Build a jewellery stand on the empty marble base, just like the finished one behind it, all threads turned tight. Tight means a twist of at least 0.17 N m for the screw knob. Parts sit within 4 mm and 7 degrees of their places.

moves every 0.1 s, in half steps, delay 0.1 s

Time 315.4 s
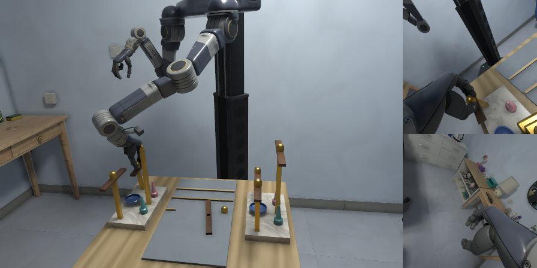C520 R395552633500600500416500446030t515524625i524570626m507569625r490540566l479539559e446567672 L433617499507600502473503404013t515470624i524445625m506439625r490457556l478459551e482536500

Lt499494498m500504498
L505496505498500509500t500498499i500501499m499502499
L510494506497500513500t500501500i500499500m500499500e550500470
L509494504498500509500t500501500i500497500m500498500
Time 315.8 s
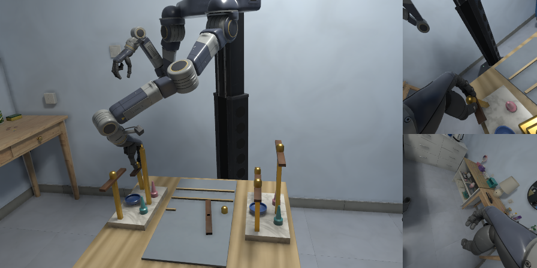C520 R394552633501600500416500446030t515524625i524570626m507569625r490540566l479539559e445567672 L434617500503600501474501404015t515472624i524445625m506438625r490457556l478459551e488537496

L504494501499490504500t500502500i500496500m500496500
L502498501500454500500t500504500i500495500m500496500
L502500501500418500500i500490500m500496500r500501502l501502503
L502500501500404500500t500501500r500502506l500502505e608530487
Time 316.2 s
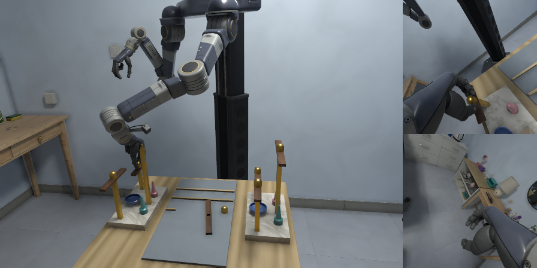C520 R394552633500600500416500446030t515524625i524570626m507569625r490540566l479539559e445567672 L434617500501600500497500400023t515475624i524439625m506434625r490457556l478459551e501540493

L504498501500402500500r500502504l500501504
L504498501500402500500r500503504l500500502
L502498501501402502500r500502503l500500502e597528519
L501498502500408500500r500501503
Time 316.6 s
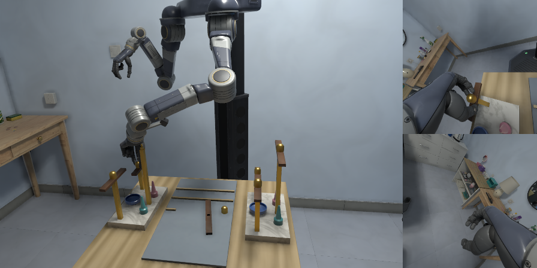C520 R395552633500600500416500446030t515524625i524570626m507569625r490540566l479539559e445567672 L434617500501600500559499419028t515475624i524432625m506432625r490460561l478460555e519546493

L501500502500412500500
L501500502500416500500r500500502l501500502
L501498504500420500500
L501498504500420500500r500499501
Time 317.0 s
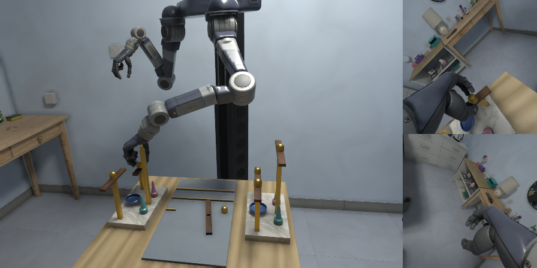C520 R395552633500600500416500446030t515524625i524570626m507569625r490540566l479539559e445567672 L434617500501600500597499475028t515475624i524432625m506432625r490461564l478461557e534550499

L501498502500420500500r500499501l500500501e509574591
L499498498498418501500
L501500498498410499500
L501500498499404498500e450558611
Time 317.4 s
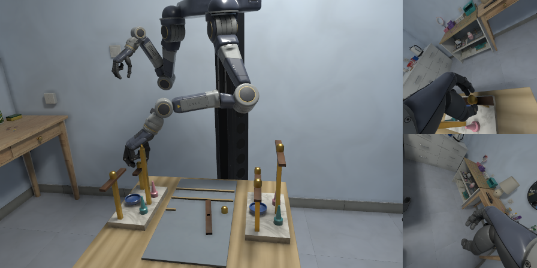C520 R395552633500600500416500446030t515524625i524570626m507569625r490540566l479539559e445567672 L434616500499600500590500543028t515475624i524432625m506432625r490460566l479461559e535568524

L504502499499404498500
L506506500499406496500e441512518
L507506502499406496500
L504502499499406498500
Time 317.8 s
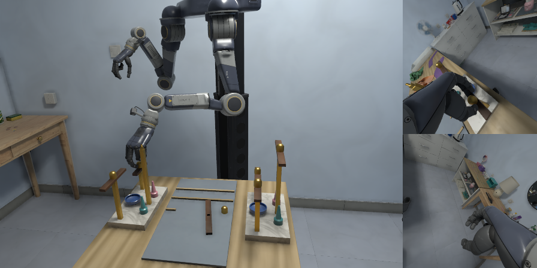C520 R394552633500600500416500446030t515524625i524570626m507569625r490540566l479539559e445567672 L434616500500600501547499588028t515475624i524432625m506432625r490460566l479461559e525573533

L502500499500404500500e410478452
L502500499499402498500
L502498501499402498500
L501498504500402500500
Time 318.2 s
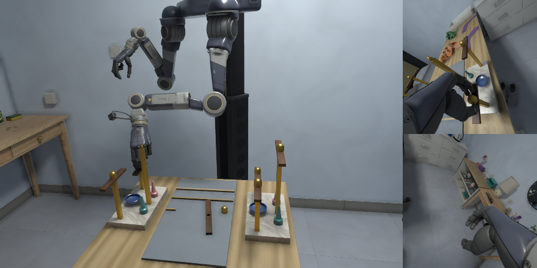C520 R395552633500600500416500446030t515524625i524570626m507569625r490540566l479539559e445567672 L434617499500600500476500597028t515475624i524432625m506432625r490460566l479461559e506568525

L501498504500428500500
L502498501500468500500
hold
hold
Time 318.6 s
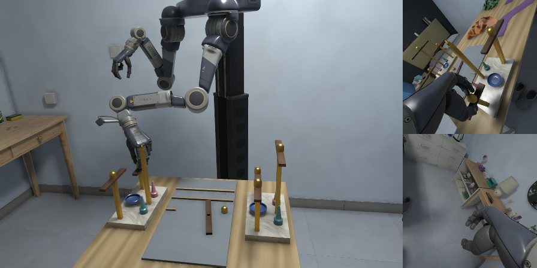C520 R394552633501600500416500446030t515524625i524570626m507569625r490540566l479539559e445567672 L434616500500600499431500572028t515475624i524432625m506432625r490460566l479461559e493564525

hold
hold
hold
hold
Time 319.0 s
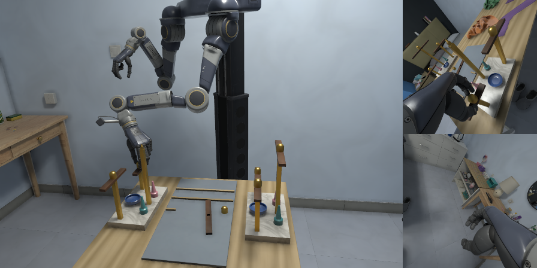C520 R395552633500600500416500446030t515524625i524570626m507569625r490540566l479539559e445567672 L434616500500600500431500572028t515475624i524432625m506432625r490460566l479461559e493564525

Lt500496500i500505500m500504500
hold
L502500499t500496500i500505500m500504500
Lt500496500i500505500m500504500
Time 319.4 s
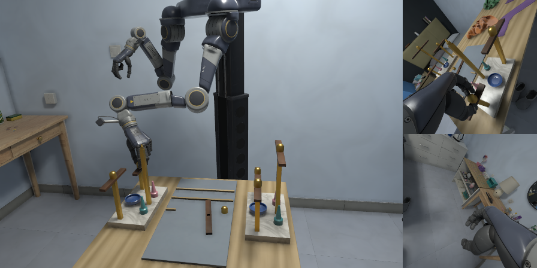C520 R395552633500600500416500446030t515524625i524570626m507569625r490540566l479539559e445567672 L434616500500600500431500572022t515472624i524436625m506435625r490460566l479461559e493564525

Li500505500m500504500
L502498499500508500500t500501500i500501500m500499500
L502498499500544500500t501495499i499502499m500501499e535510492
L504500499502582499500t501488497i499504498m500504498r500500497l500500498
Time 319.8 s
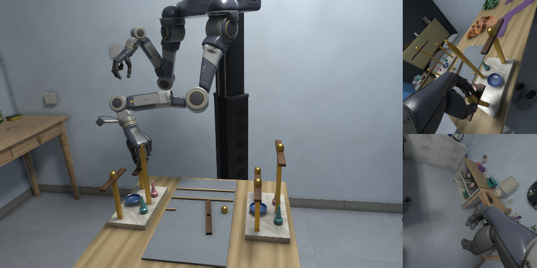C520 R394552633500600500416500446030t515524625i524570626m507569625r490540566l479539559e445567672 L434616500500600500436500577019t515472624i524439626m506437625r490460566l479461559e496565524

L504500499500600500500t501485496i499506498m500506498l501500497
L504500501500602500500i499506498m500506498r500500497e597528521
L502500501500598500500i499507498m500507498r500500497l501499498
L502500501500594500500r500500497l500500498e585520545
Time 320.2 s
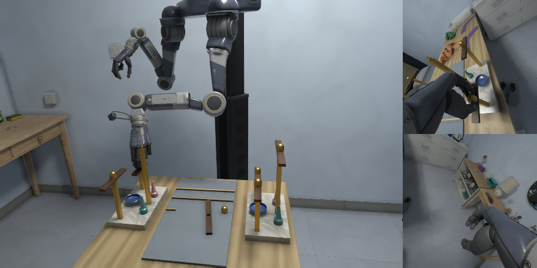C520 R395552633500600500416500446030t515524625i524570626m507569625r490540566l479539559e445567672 L434617500500600501496499600015t516469624i524439625m506437625r490460563l479461557e512570526

L502500501500594500500r500500497l500500498
L500498500501594502500e560504531
L499498498499592502500r500499497l500499498e555488481
L503498495498592501500
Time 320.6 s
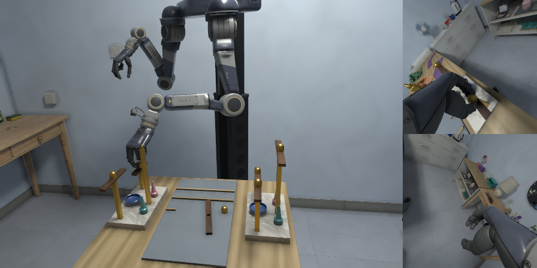C520 R395552633500600500416500446030t515524625i524570626m507569625r490540566l479539559e445567672 L434617501500600501570499571015t516469624i524440625m506438625r491460559l479460554e531572533

L505500496500592500500
L505500496502588499500t500487496r499499499l500499498
L505500496502584499500
L503500497502582499500
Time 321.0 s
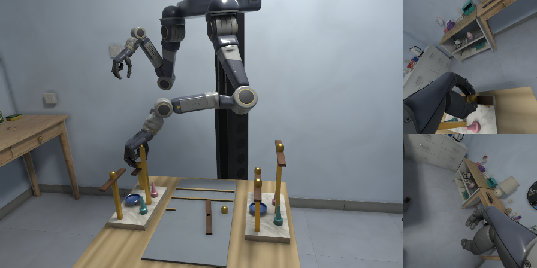C520 R395552633500600500416500446030t515524625i524570626m507569625r490540566l479539559e445567672 L434617500501600500599499511015t516469624i524440625m506438625r490459557l478459552e537558508

L503498497500580500500r500499499
L501498498500584500500
L501498498502592499500
L499498498502598499500
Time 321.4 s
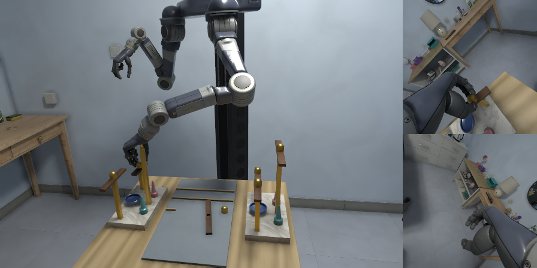C520 R395552633500600500416500446030t515524625i524570626m507569625r490540566l479539559e445567672 L434617500501600499590499457015t516469624i524440625m506438625r490458556l478459551e531549497

L498498499501600502500
L500496500501602502500e389464483
L501496502500604500500
L498496501500588500500
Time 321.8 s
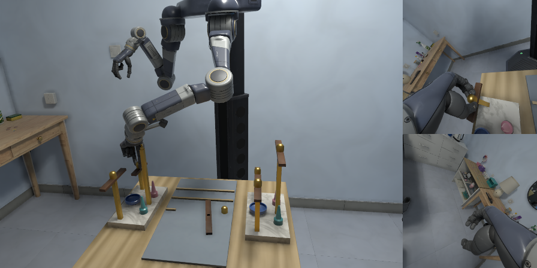C520 R395552633500600500416500446030t515524625i524570626m507569625r490540566l479539559e445567672 L434617500500600500536500407015t516469624i524440625m506438625r490458556l478459551e510543492

L501496502500546500500
hold
hold
hold
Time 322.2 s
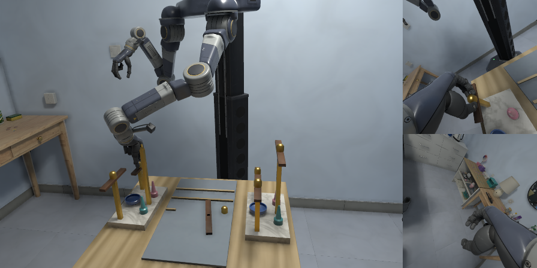C520 R394552633501600500416500446030t515524625i524570626m507569625r490540566l479539559e445567672 L434617500501600501496501400015t516469624i524440625m506438625r490458556l478459551e497539494

hold
L500500500t499489497i499505499m500506498r500499499
Lt500495499i499502500m500502499r500499500
Lt500501500i500499500m500499500r500501500
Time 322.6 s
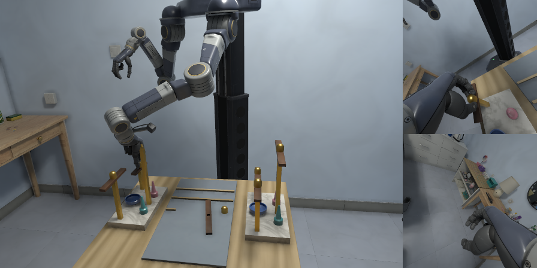C520 R395552633500600500416500446030t515524625i524570626m507569625r490540566l479539559e445567672 L434617500501600500497500400015t515469624i524440625m507438625r490457556l478458551e497539494

L502500501499494502500t500502500i500498500m500498500r500501500
L504500501498456501500t500503500i500497500m500497500e549512491
L504500501500416500500t500503500i500496500m500496500
L504498501501398502500t500503500i500495500m500496500r500501502l500500502e613534502
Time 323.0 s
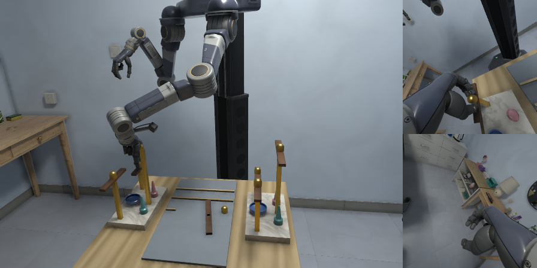C520 R394552633501600500416500446030t515524625i524570626m507569625r490540566l479539559e445567672 L434617500500600499511499401020t515472624i524437626m507436625r490458556l478458551e502540493

L502498499501396502500i500496500r500501506l500501503
L502498501500400500500r500501505l501502506
L501498502500404500500e579522524
L499498502500410500500i499499500r500500502l500500503
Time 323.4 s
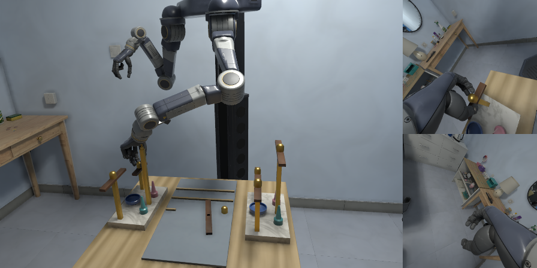C520 R395552633500600500416500446030t515524625i524570626m507569625r490540566l479539559e445567672 L434617499501600499583499444027t515474624i524432626m507432625r490460561l479460556e530549497

L501498504500418500500r500500502l500500502
L501500504501422502500r500500502l500500502
L501500502501422502500r500500502
L500498500500420500500r500500502
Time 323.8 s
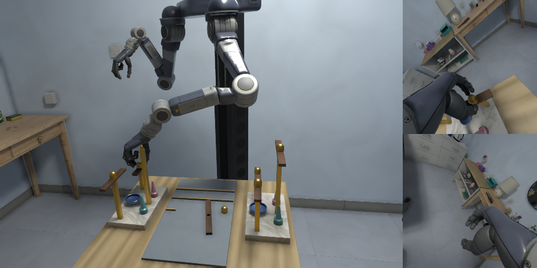C520 R395552633500600500416500446030t515524625i524570626m507569625r490540566l479539559e445567672 L434617500500600500600500496028t515475624i523432626m507432625r490460563l479460558e537554503

L501498498499414498500r500500502
L501500498499408498500
L504502499499406498500l500501501
L506504500499408498500e443526555
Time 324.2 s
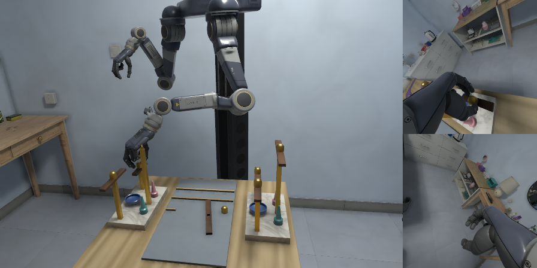C520 R395552633500600500416500446030t515524625i524570626m507569625r490540566l479539559e445567672 L433616500499600501582500557028t515475624i523432626m507432625r490460566l479460559e533569526

L506506500499410496500
L506504498499410496500
L504502499499406498500e418482450
L502498499500402500500
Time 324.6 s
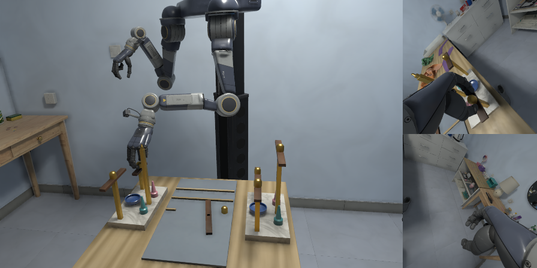C520 R395552633500600500416500446030t515524625i524570626m507569625r490540566l479539559e445567672 L434617500500600500517500598028t515475624i523432626m507432625r490460566l478461560e516571528

L501498502500398500500
L501498504499394498500
L502498501499396498500e402462490
L502498501502428499500
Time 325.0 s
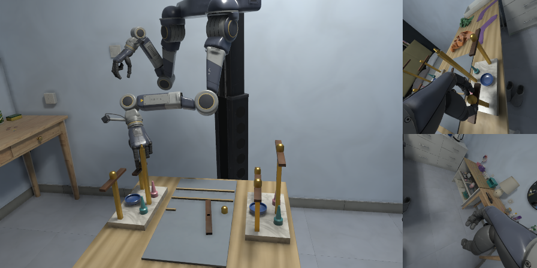C520 R395552633500600500416500446030t515524625i524570626m507569625r490540566l479539559e445567672 L434617500500600500451500587028t515475624i523432626m507432625r490460566l478461560e499566524

L502498501502470499500
L504498501500494500500
hold
hold
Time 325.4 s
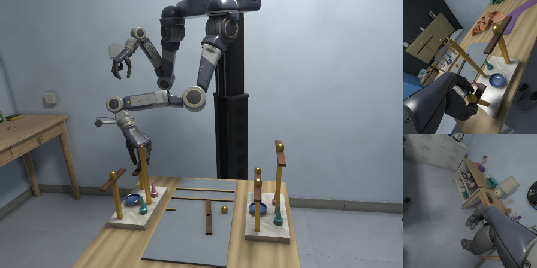C520 R394552633500600500416500446030t515524625i524570626m507569625r490540566l479539559e445567672 L434617500500600500425500566028t515475624i523432626m507432625r490460566l478461560e491563524

hold
L501502498
hold
L501500498
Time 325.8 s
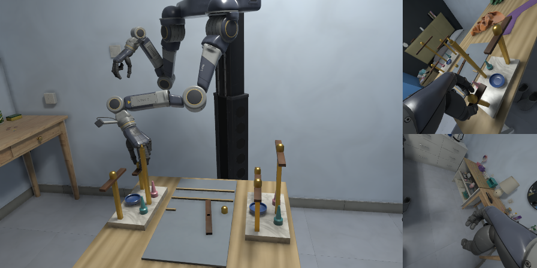C520 R394552633500600500416500446030t515524625i524570626m507569625r490540566l479539559e445567672 L434617500500600500425500566028t515475624i523432626m507432625r490460566l478461560e491563524

hold
hold
L502498501t500498500i500502500m500502500
Lt500495500i500506500m500505500
Lm500505500
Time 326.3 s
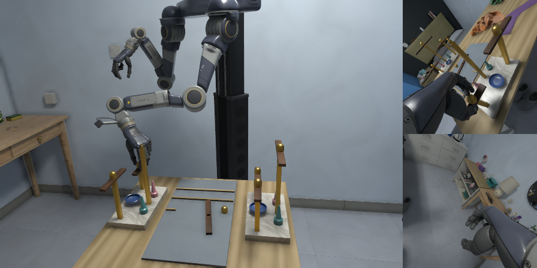C520 R395552633500600500416500446030t515524625i524570626m507569625r490540566l479539559e445567672 L434617500500600500425500566026t515474624i523433626m507433625r490460566l478461560e491563524

Lt500495500i500506500m500505500
Lt500496500i500506500
L502498501500506500500t500501500i500506500m500500499
L502500501500544500500t500495499i500502499m500503499
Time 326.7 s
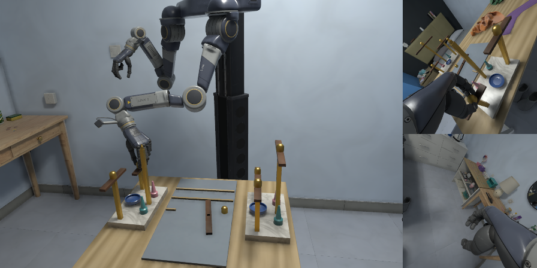C520 R395552633500600500416500446030t515524625i524570626m507569625r490540566l479539559e445567672 L434617500500600500425500566018t515470625i524439626m507437626r490460566l478461560e491563524

L504500499500584500500t501489497i499503498m499505498r500500498l501499498
L504498499501600502500t501484496i499504498m499507498r500500497
L504500501501602502500t500485495i499505498m499508497l501500497e597528513
L504500501500600500500i499506498m500508497r500500497l501500497
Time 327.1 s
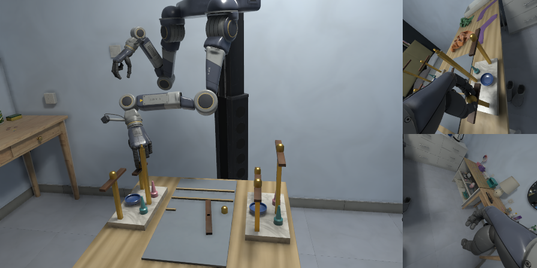C520 R395552633501600500416500446030t515524625i524570626m507569625r490540566l479539559e445567672 L434617500500600501478499598014t516468624i523440625m506437625r490460564l479461558e510569525

L502500501500600500500t499488496r500500497
L501500502500598500500r500500497l500500498e576516551
L500498500498594501500r500500497l500500498
L502498499501594502500e554496502
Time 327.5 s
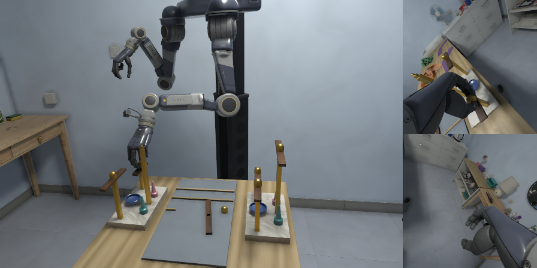C520 R395552633500600500416500446030t515524625i524570626m507569625r490540566l479539559e445567672 L434617500501600501543499590014t516468624i523441625m506437625r491460561l479461555e524573533

L501498498501596502500i499505498r500499497l500499498
L505500496500594500500e549450391
L506500498500588500500
L506500498502584499500t498488496r499499499l500499499
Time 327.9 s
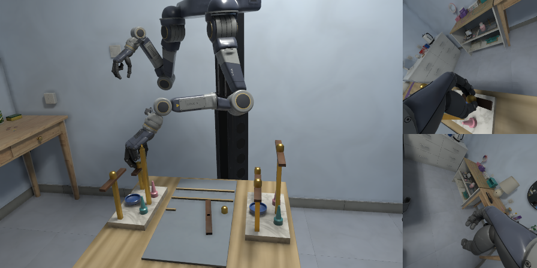C520 R395552633500600500416500446030t515524625i524570626m507569625r490540566l479539559e445567672 L434617500500600499592500538014t516468624i523441625m506437625r491459558l479460553e535568523

L505500496502582499500
L503498495502582499500e472438421
L501498496502584499500r500499499l500499499
L499498498500590500500
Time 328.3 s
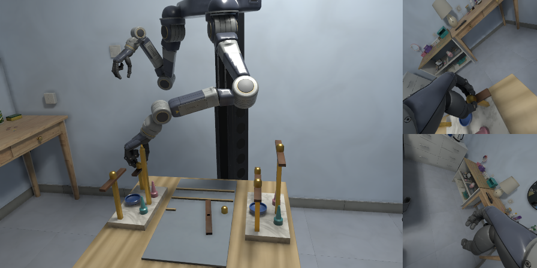C520 R395552633500600500416500446030t515524625i524570626m507569625r490540566l479539559e445567672 L434617500501600500595499468014t516468624i523441625m506437625r490458557l478459552e532551499

L499496498500596500500
L500496500502600499500
L498498501502602501500e390462478
L498498501501604502500t498489497i500503499r500499500
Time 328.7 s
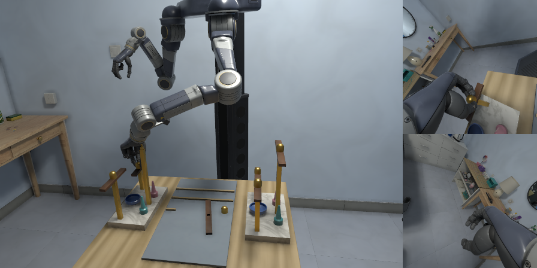C520 R395552633500600500416500446030t515524625i524570626m507569625r490540566l479539559e445567672 L434617500501600500557499418014t516468624i523441625m506437625r490458556l478458551e518546494

L500496500499584502500t498490497m500507497
L501496502500542500500t498489497m500508497
Lt498491498i499502500m500506498
L504496501
